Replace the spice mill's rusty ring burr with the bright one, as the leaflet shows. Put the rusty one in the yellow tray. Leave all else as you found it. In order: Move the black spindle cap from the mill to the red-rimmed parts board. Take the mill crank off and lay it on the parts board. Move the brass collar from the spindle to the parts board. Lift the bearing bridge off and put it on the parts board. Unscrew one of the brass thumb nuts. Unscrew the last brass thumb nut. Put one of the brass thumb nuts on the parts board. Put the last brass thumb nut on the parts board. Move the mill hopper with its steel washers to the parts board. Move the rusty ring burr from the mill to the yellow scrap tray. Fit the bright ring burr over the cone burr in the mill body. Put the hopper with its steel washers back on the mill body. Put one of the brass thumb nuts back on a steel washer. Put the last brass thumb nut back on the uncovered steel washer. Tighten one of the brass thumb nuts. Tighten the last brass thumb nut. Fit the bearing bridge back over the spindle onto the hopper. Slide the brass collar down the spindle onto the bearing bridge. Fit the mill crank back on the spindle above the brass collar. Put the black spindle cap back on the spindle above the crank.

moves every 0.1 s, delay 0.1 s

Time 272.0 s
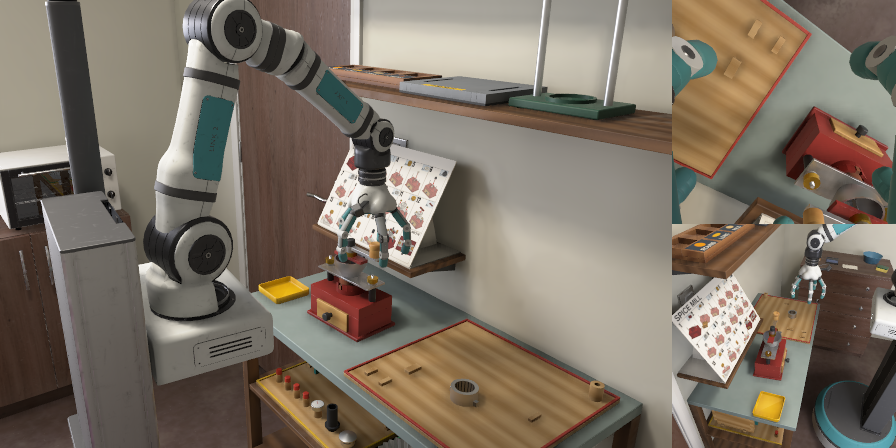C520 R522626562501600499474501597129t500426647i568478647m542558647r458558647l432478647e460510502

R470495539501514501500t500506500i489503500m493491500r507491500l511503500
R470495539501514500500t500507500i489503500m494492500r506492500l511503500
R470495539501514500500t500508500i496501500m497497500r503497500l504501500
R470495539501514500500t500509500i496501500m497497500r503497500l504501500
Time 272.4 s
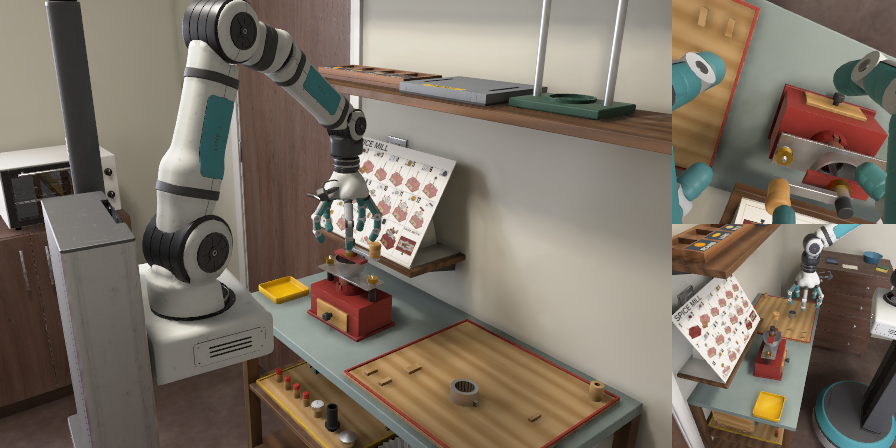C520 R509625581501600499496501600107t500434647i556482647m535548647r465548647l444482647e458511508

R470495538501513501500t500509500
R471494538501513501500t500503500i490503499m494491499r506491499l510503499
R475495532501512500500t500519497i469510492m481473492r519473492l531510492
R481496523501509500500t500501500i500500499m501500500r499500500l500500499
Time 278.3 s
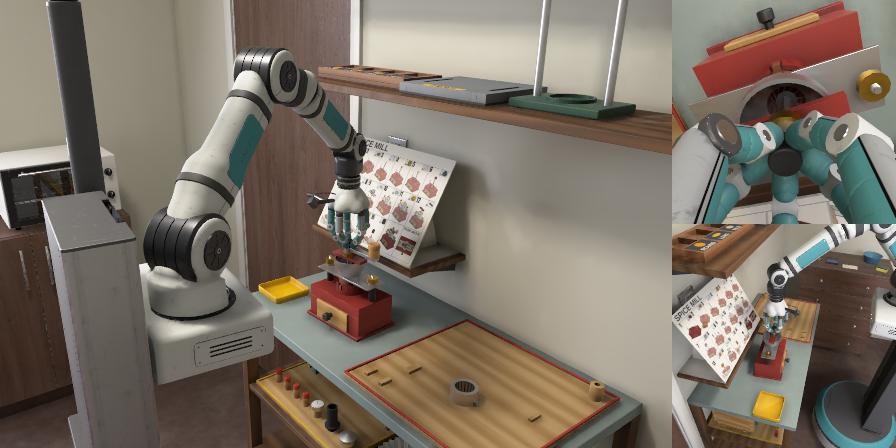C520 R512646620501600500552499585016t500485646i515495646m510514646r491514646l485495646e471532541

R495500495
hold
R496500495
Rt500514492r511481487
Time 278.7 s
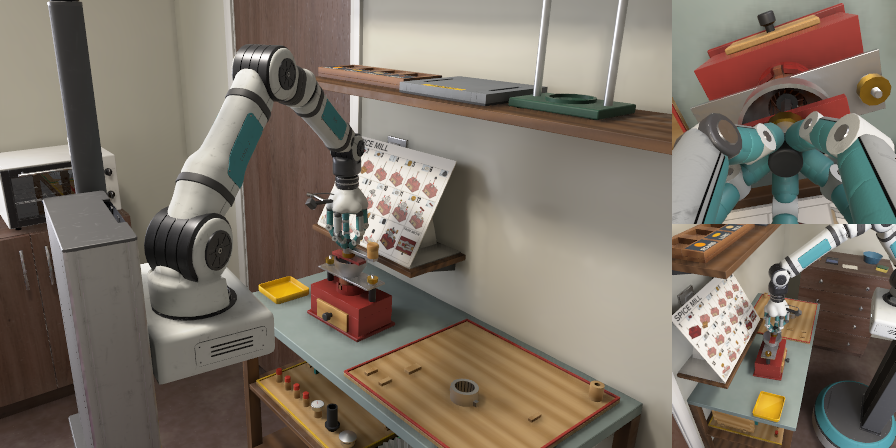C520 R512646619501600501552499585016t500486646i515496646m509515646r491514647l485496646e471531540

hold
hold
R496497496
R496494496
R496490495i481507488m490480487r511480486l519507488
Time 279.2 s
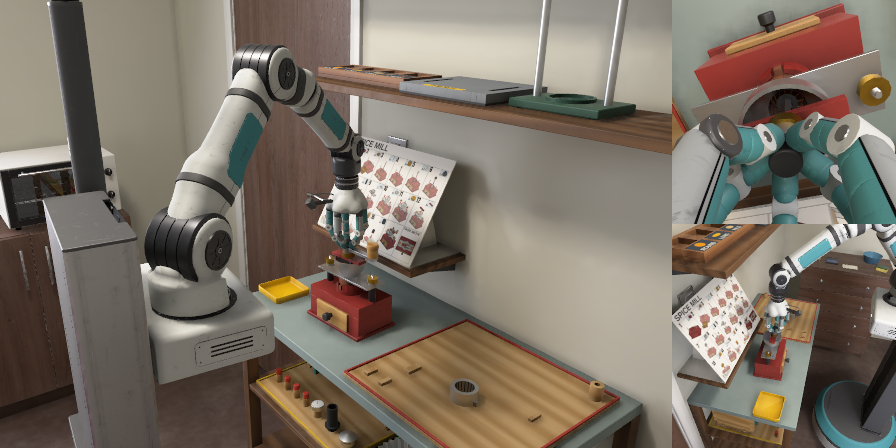C520 R511646619501600501552499585017t500486646i515496646m509515646r490515647l485496646e470530540

R496489495
R494491494
R494493494
R497495496
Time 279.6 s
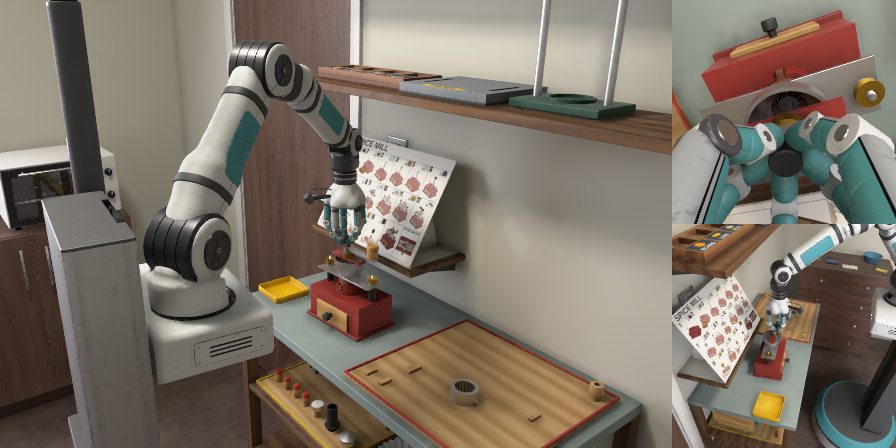C520 R510642618501600500552499585016t500486646i515496646m510514646r490514646l485496646e469529538

hold
hold
hold
R501486497
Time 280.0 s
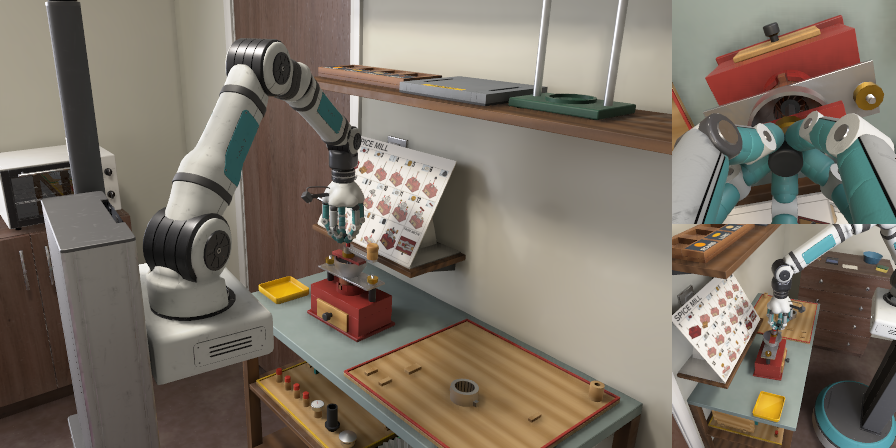C520 R509641617500600500552500585016t500486646i515495646m510514646r490514646l485496646e469528538

R502476492
R509480475
R516491458
R519498450500501500500
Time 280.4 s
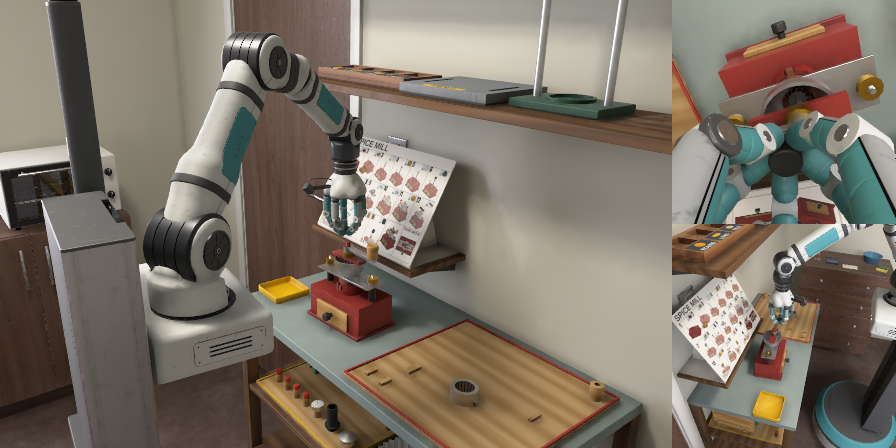C520 R511635613500600500552500585016t500486646i515495646m510514646r490514646l485496646e468524533

R520501448
R520502448i481509488m488481487r511480486
R519501449
R519501448
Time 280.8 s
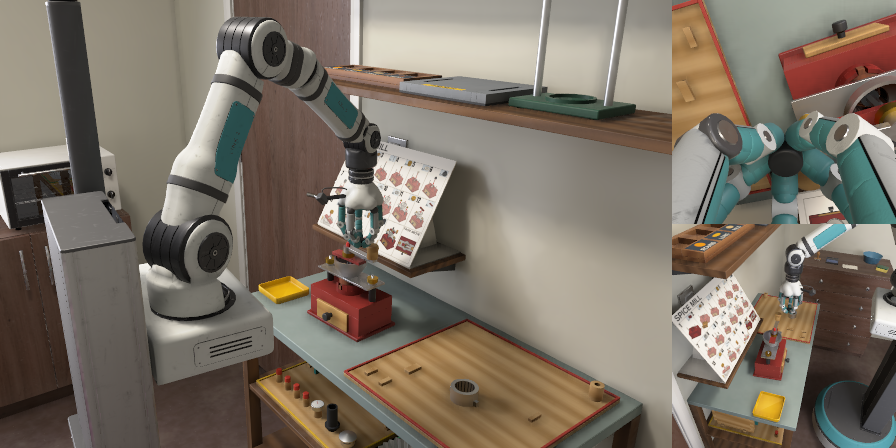C520 R520635590500600501553499585016t500486646i515496646m510514646r491514646l485496646e469518521

R520502448499500500500
R520505449
R520508450
R519512450
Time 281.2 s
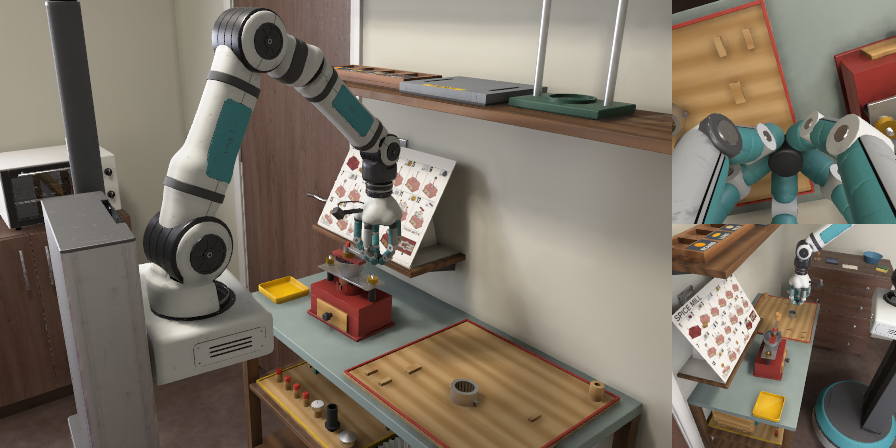C520 R529637568500600500553500585016t500486646i515496646m510514646r490514646l485496646e469514511

R518517451500501500500
R517523454
R516529457
R514535462
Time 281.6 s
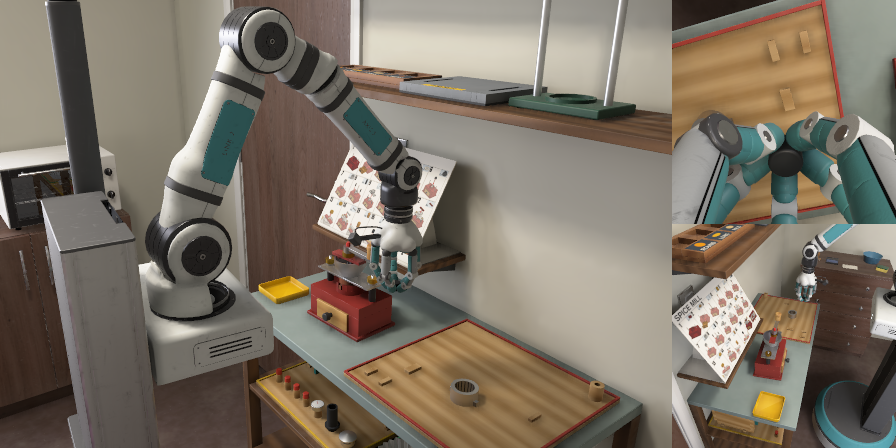C520 R538645547499600501554500584016t500486646i515496646m510514646r490514646l485496646e474514506

R512540467
R510545473
R507548479i481509487m489480486l518508488
R505551485499501499500
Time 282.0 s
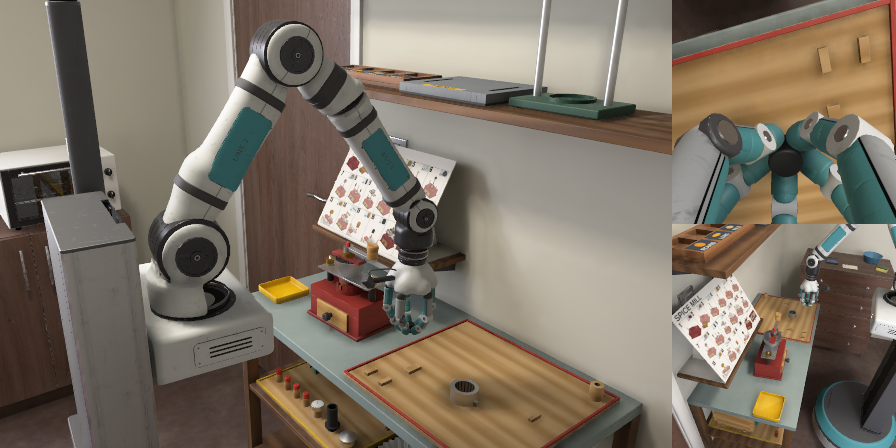C520 R543663533499600500554500584016t500486646i515496646m510514646r490514646l485496646e486520506

R503551490
R501548494
R500543497
R499534498
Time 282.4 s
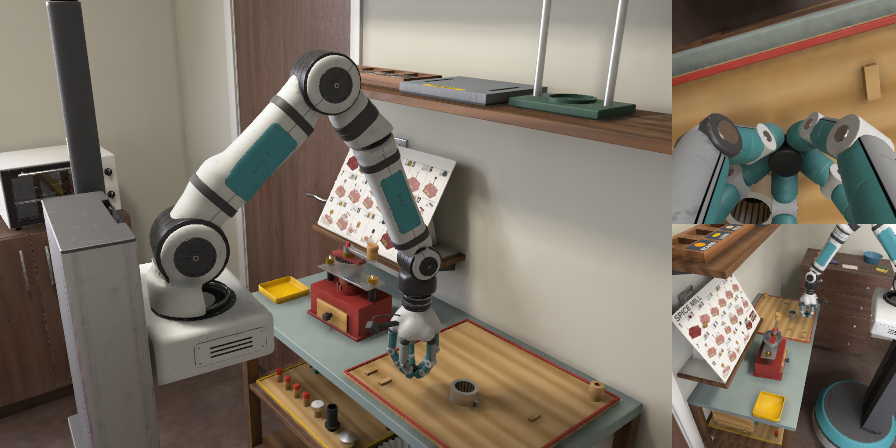C520 R545688528499600499554501584016t500486646i515496646m510514646r490514646l485496646e504536511

R499525499
R499516499
R500509500
R500504499
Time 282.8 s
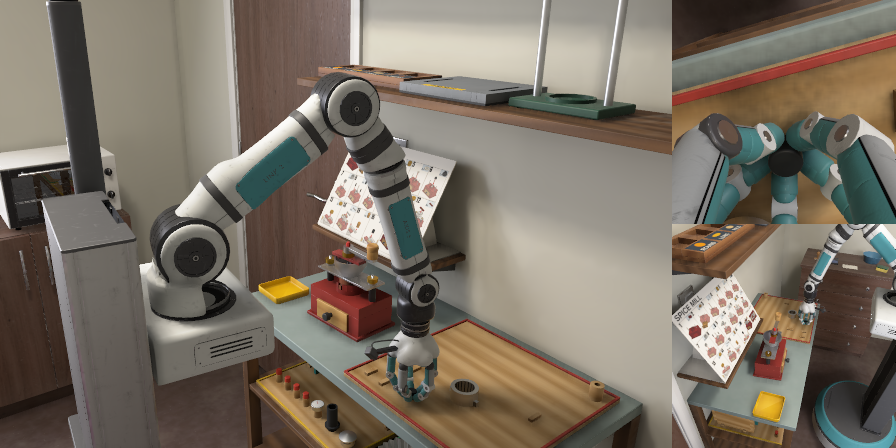C520 R545698528500600499554501584016t500486646i515496646m510514646r490514646l485496646e508541513

hold
hold
hold
Rt500507496i490505494m494490494r506489493l510504494
Rt500499500i499500500m500499500r500499500l501500500
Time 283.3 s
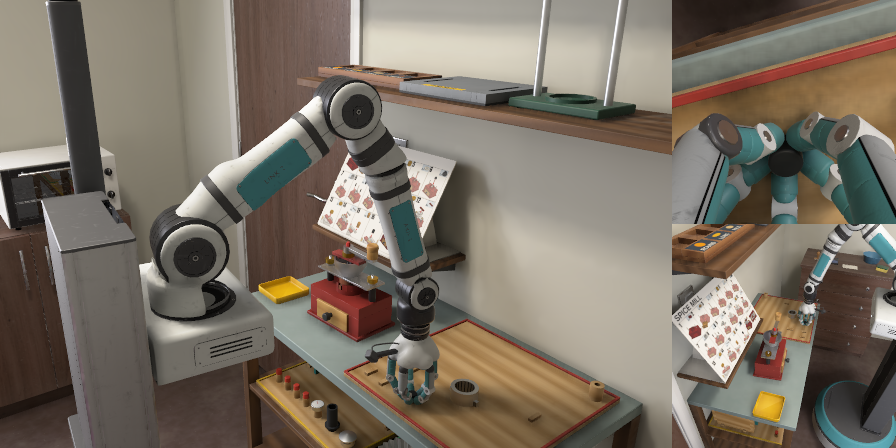C520 R545699528500600500554500584016t500486646i515496646m510514646r490514646l485496646e509542513

R499499499i501500500m500501500r500501500l499500500
Ri501500500m501501500r500501500
Rt500500499r500500499l500500499
Rt500499499i501500499m501500499r499501499l499500499
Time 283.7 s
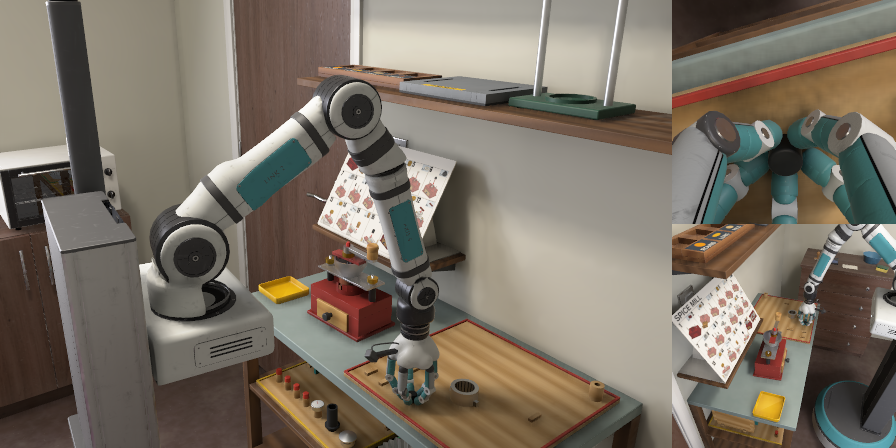C520 R545699528500600500554500584020t500484647i517495647m511516647r489516647l483495647e509542513

R500499500t500495499i505499499m503503499r497504499l496499499
Rt500489500i509497500m506507500r494507500l491497500
Ri509497500m506507500
Rt500494501i506497501m504504501r497504501l494497501
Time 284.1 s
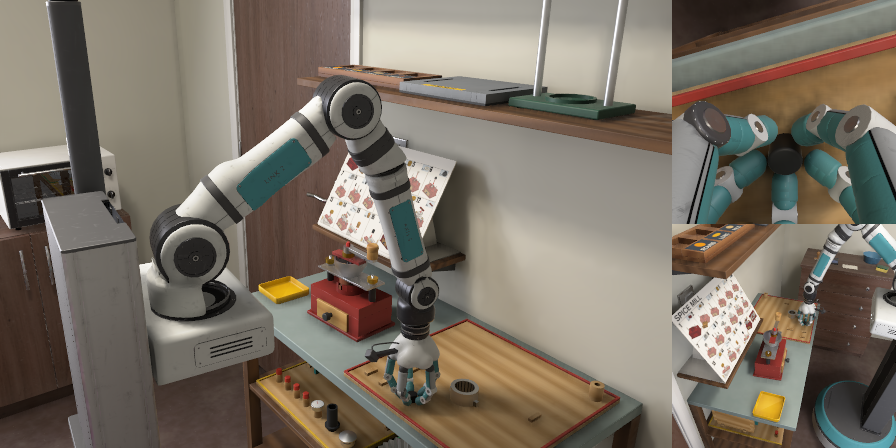C520 R545699528500600499554500584032t500477646i522494646m514520646r486520646l478494646e509542513

Ri502499500m501501500r499501500
Rl500499500
Rm499499500
R499499499
R499498499
hold
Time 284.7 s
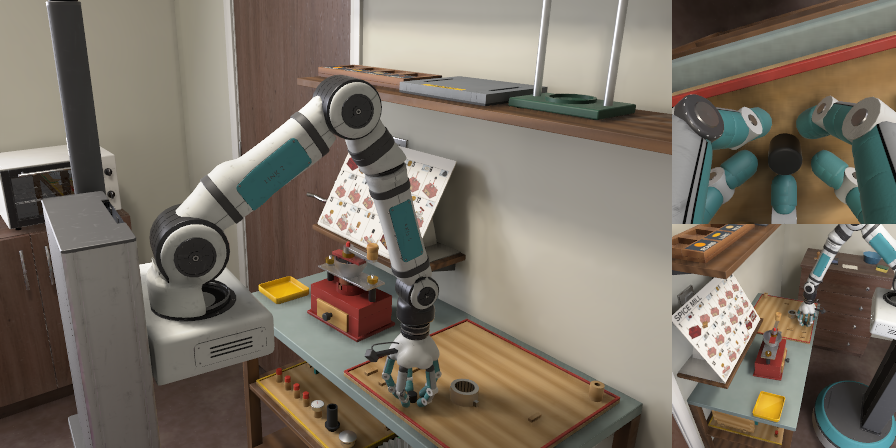C520 R545698528500600500554500584038t500473647i525492646m516522646r484522646l475492646e508542513

R500492499
R500483499
R499477499
R499476499
